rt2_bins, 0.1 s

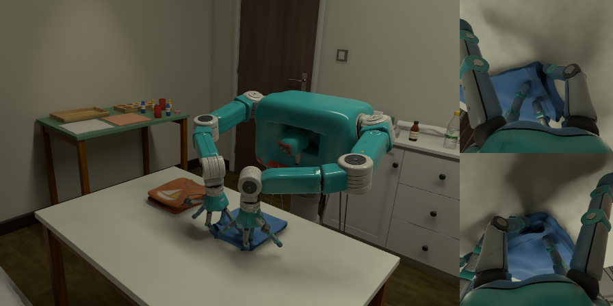R 523 -23 24, -10 2 -99, -98 -20 9, 32, tips 0 -23 123, 93 0 111, 0 22 123, -94 0 111. L 520 113 25, -10 -4 -99, 90 43 -11, 31, tips 0 22 123, 95 0 110, 0 -22 123, -95 0 110. Base. Camera 1294 717 655, -70 -63 -33, -68 74 3

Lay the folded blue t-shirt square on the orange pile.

0 128 128 127 127 130 128 189 128 128 128 128 128 128 128 128 128 128 128 128 128 128 127 128 130 128 190 128 128 128 127 128 128 128 128 128 128 128 128 128 128 128
